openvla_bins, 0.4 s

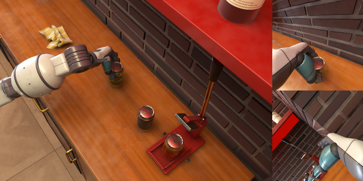R 44 350 612, 0 -76 65, 100 0 0, 119, tips 21 -14 152, 30 130 154, 6 130 155. L -90 -89 1107, 39 54 75, -4 82 -57, 59, tips 21 -15 153, 30 -96 154, 6 -94 154. Camera 954, 6 -56 -82

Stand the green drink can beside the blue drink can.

128 128 128 128 128 128 255 128 128 128 128 128 128 128 128 128 131 124 114 128 128 128 94 128 127 128 128 129 128 128 130 128
